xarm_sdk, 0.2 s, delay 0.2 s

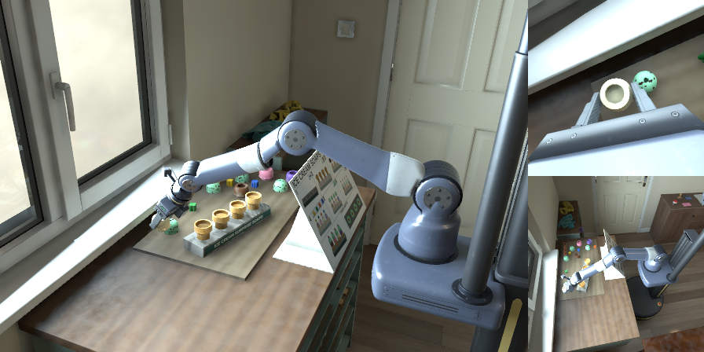R 827 77 88, 57 -7 -82, -13 -99 0, 55. Base. Camera 36 1200 900, 34 -83 -44, -92 -38 2
arm.set_servo_cartesian([827.4, 76.7, 88.5, -179.7, -35.2, -7.8])
arm.set_gripper_position(429)
base.move(0.0, 0.0, 0.0)

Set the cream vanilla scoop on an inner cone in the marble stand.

arm.set_servo_cartesian([768.4, 16.7, 135.1, -179.6, -35.0, -17.4])
arm.set_gripper_position(399)
base.move(-0.1, 0.0, 0.0)
